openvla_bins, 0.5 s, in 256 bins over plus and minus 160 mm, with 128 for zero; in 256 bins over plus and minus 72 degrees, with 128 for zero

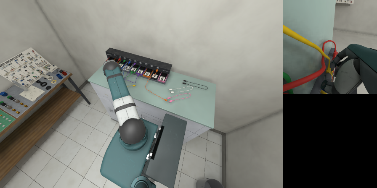R -315 -296 1139, 28 -27 92, -92 -36 17, 2, tips 18 34 106, 19 58 107, 7 45 62. Base. Head -66 55. Camera 784, 0 -57 -82

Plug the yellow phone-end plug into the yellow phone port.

128 127 129 128 128 128 0 129 134 124 129 123 124 128 128 128 128 128 128 128 128
